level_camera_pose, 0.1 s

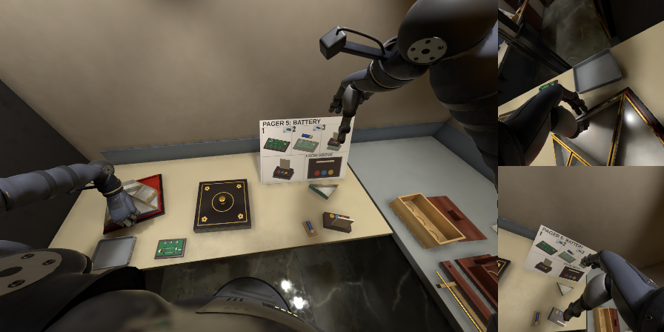R 210 231 332, 0 100 0, 19 0 98, 96, tips 15 -12 123, 21 106 124, 4 106 125, -13 107 122, -28 104 102. L -469 635 270, -6 99 16, -41 -17 90, 14, tips 15 -32 124, 23 -61 125, 6 -61 125, -10 -41 61, -22 -40 55. Base. Camera 679, 0 76 65, 100 0 0
R552558333500600500519500598096t500500500i500500500m500500500r500500500l500500500 L383659317494599516459483590014t500500500i500500500m500500500r500500500l500500500 B500500500

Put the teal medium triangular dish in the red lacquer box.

L383655317494599515458484589015r500501501l500500502
